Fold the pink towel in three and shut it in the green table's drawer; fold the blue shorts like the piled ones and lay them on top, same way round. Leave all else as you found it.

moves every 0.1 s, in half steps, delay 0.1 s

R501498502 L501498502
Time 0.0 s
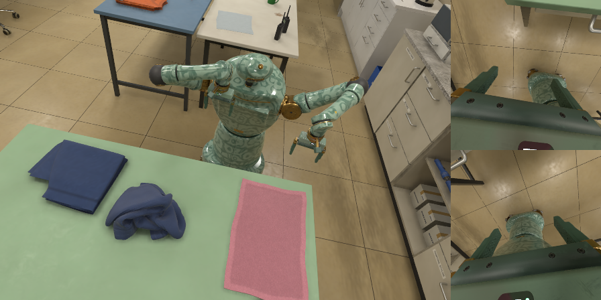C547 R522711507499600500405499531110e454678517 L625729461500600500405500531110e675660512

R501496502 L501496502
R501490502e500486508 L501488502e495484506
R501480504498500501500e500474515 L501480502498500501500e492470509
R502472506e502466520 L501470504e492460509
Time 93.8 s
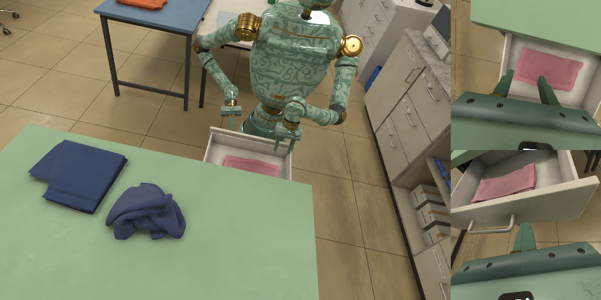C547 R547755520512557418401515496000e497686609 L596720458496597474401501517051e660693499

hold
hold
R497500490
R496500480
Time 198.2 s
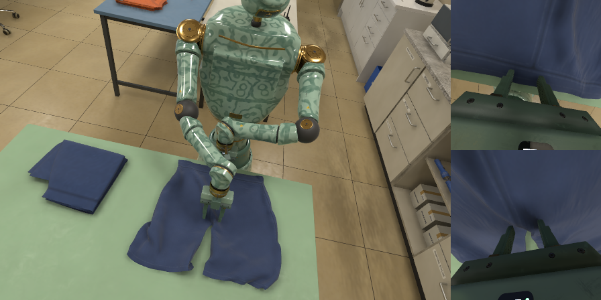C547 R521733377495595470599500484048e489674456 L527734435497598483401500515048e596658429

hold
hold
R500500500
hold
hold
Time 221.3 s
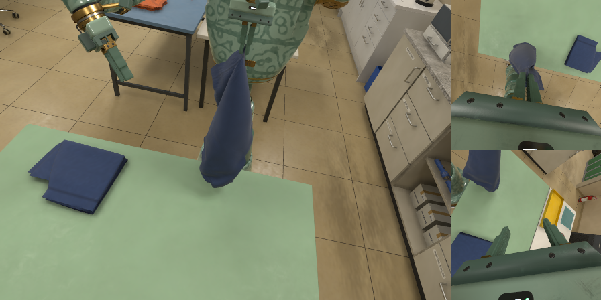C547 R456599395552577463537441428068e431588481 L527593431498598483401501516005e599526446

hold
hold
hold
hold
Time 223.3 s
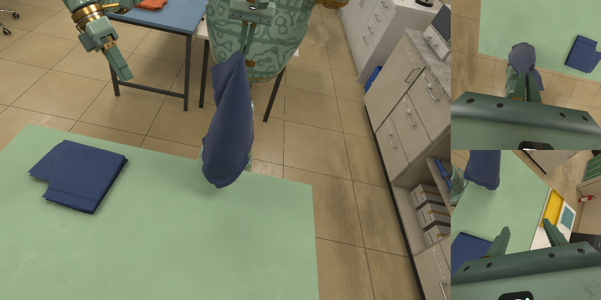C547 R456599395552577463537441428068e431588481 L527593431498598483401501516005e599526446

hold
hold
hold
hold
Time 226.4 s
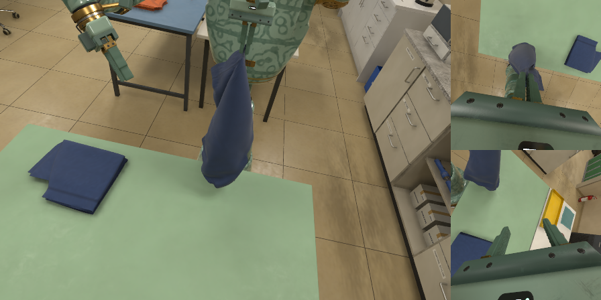C547 R456599395552577463537441428068e431588481 L527593431498598483401501516005e599526446

R503510516506506486500 L499494482493492510500
R503512518507506481500 L500492477491488511500
R504512520507508481500 L501494477491488511500
R504512520507508481500 L500494477489490512500
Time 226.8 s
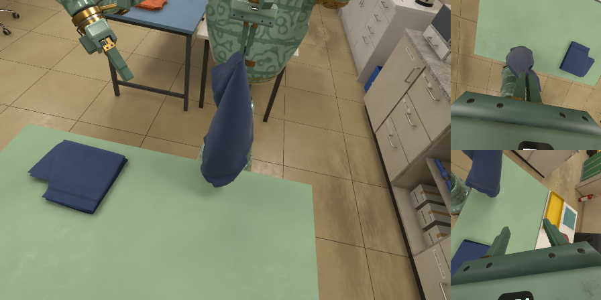C547 R456601398558573464528441425068e429590483 L526592428494597478401496511005e601526446

R504512520507508481500 L500494477489490512500
R504510520507508481500 L499492475491488511500
R504512520507506481500 L499492475491488511500
R503512518507506481500 L500492477489490512500
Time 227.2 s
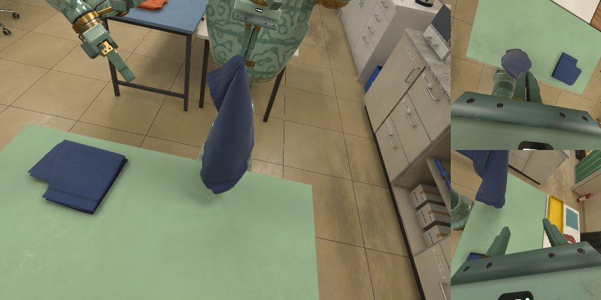C547 R457604402565567464515442420068e427594488 L526591422488595471401488503005e604526446

R503512518507508481500 L501494477489490512500
R504512520507508481500 L501494477491490511500
R504512522507508481500 L500494477491488513500
R504512520505508482500 L500492477489488514500
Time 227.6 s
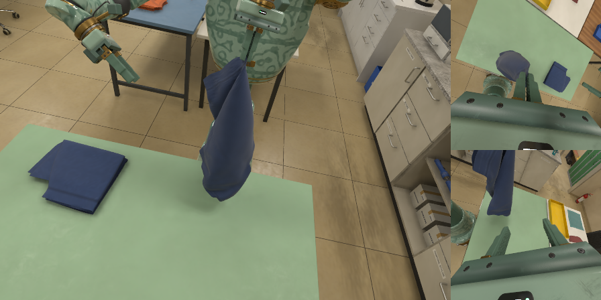C547 R457607406572559464503445417068e425598494 L526590417483591463402480496005e606526446

R503512518505506482500 L500492477491488511500
R504510520507506481500 L499494482498486509500
R504512520507508481500 L498496486507482508500
R504512520507508481500 L497496488513478509500
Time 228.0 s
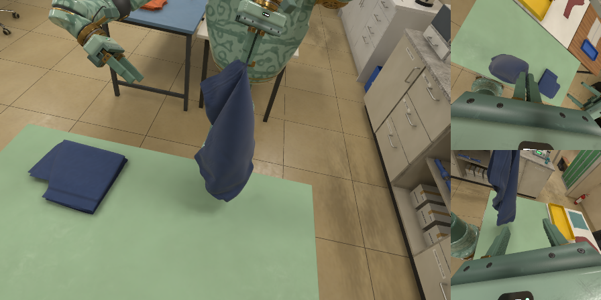C547 R458609409578550462491449414068e424601499 L526589412479588457405472488005e607526446

R504512520507506481500 L497496490513478509500
R503512518507506481500 L499496490512480507500
R504512520507508481500 L499496490512480507500
R504510520507508481500 L499494488513478509500
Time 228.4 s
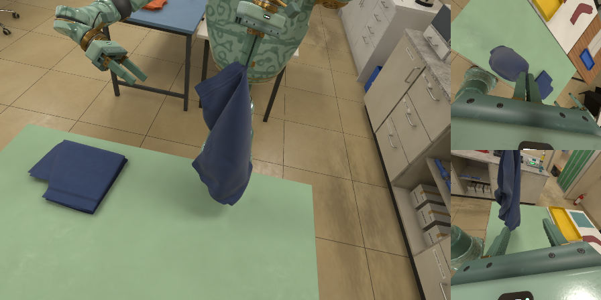C547 R459612413582541460480456413068e423605505 L525589409480591463410469470005e606527445

R504512520507508481500 L497494490513478509500
R506512519507506481500 L497496490513480509500
R504512520507506481500 L497496488513480509500
R503512518507508481500 L499496488513478509500
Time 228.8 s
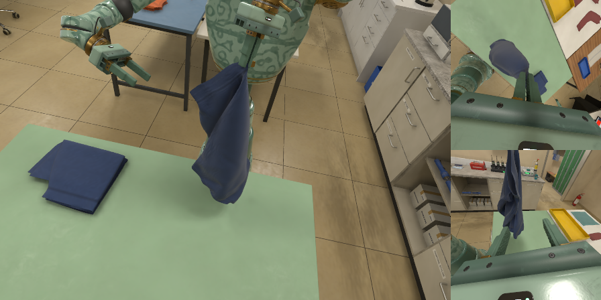C547 R459615417585532457469464412068e423609512 L524589407480593470418467453005e604528445

R504512520507508481500 L499496490512478507500
R504512520507508481500 L497496490512478507500
R504510520507508481500 L497494490513480509500
R506512519505506482500e512522526 L499494490511480509500
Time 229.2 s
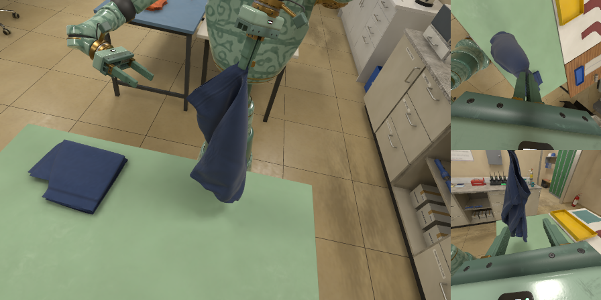C547 R460618421586522454459474412068e424612518 L523588404480595476428469438005e602529444

R506512519505506482500e519532523 L499496488511478509500
R506512519507508481500e526538524 L499496488512478507500
R504512520507508481500e526536524 L499496490512480507500
R504512520507506481500e522528525 L497496490513480509500
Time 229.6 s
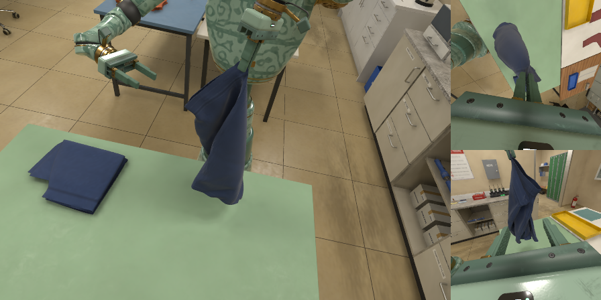C547 R461620425586512450451485414068e428618524 L523588401477596482441472424004e600531443

R504512520507506481500e518522526 L499496490513480509500
R505510517507508481500e524524524 L499494488513478509500
R505510517506508484500e530528523 L497496490512480507500
R503506512503504491500e520520513 L498496494507488504500
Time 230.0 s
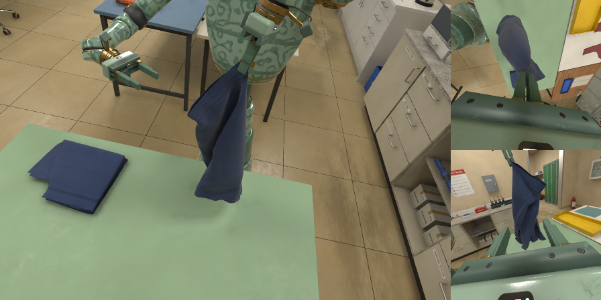C547 R461623429584503445446497416068e432624529 L522587399474596488455477414004e599533442

hold
hold
hold
R501500502
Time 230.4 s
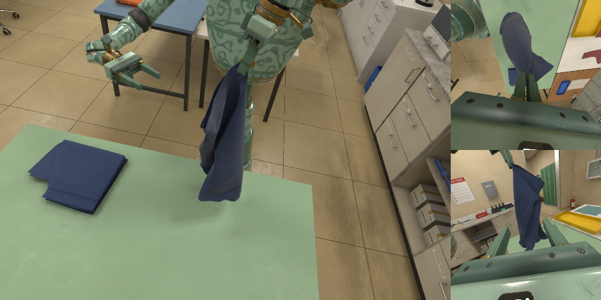C547 R461624430583501444444500417068e435626531 L522587398473596490460479411004e598533442

hold
R501502502 L501498502
hold
hold
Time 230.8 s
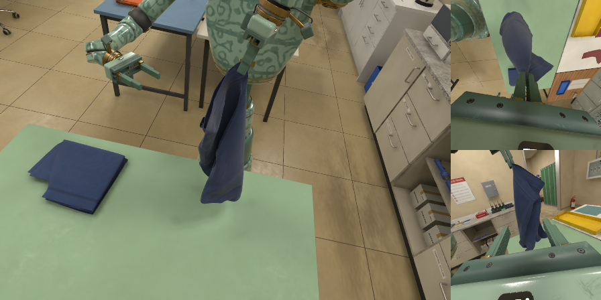C547 R461624430583501444444500417068e435626531 L522587398473596490460479411004e598533442

hold
hold
hold
hold
